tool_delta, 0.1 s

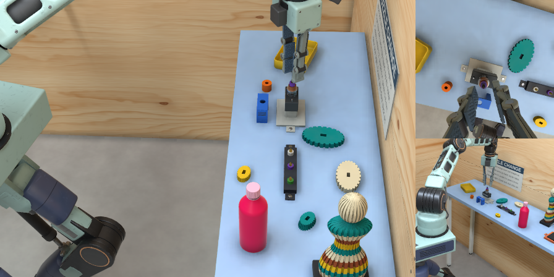R 143 875 1113, 0 100 -1, 42 -1 -91, 27. Base. Camera 1723, -3 69 72, 100 5 0

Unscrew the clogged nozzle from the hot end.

R500500500500500499500 B500500500
